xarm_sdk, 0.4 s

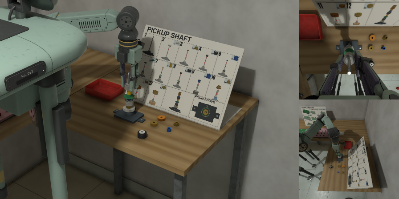R 600 -19 138, 0 0 -100, 0 -100 0, 30. Base. Camera -683 -969 953, 73 49 -48, 56 -83 1
arm.set_servo_cartesian([600.3, -19.5, 138.2, 179.9, -0.2, 0.1])
arm.set_gripper_position(214)
base.move(0.0, 0.0, 0.0)

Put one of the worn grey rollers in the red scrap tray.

arm.set_servo_cartesian([600.3, -19.5, 161.2, 179.9, -0.2, 0.1])
arm.set_gripper_position(0)
